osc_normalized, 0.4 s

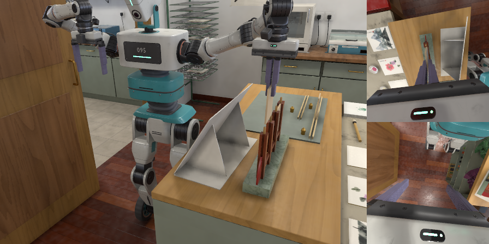R 346 -136 327, 0 0 -100, 0 100 0, 128. L 391 645 336, -1 0 -100, -1 -100 0, 5. Base. Camera 1334 798 663, -81 -40 -42, -43 90 -3

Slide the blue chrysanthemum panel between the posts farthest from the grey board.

[0.000, 0.000, 0.000, 0.000, 0.000, 0.000, -1.00, 0.002, 0.006, -0.162, 0.000, 0.000, 0.000, 1.00, 0.000, 0.000, 0.000]
